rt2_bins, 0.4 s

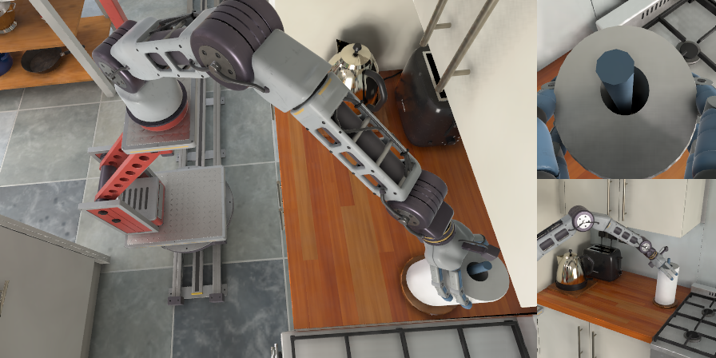R 846 -543 207, 54 -42 -73, -62 -78 -1, 99, tips 19 -59 149, 18 56 150, -18 56 151, -18 -55 150. Camera 489 -616 924, -3 41 -91, 99 -8 -7

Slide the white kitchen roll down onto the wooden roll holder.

0 128 128 126 128 129 128 84 128 127 128 128 128 128 128 130 128 128 126 128
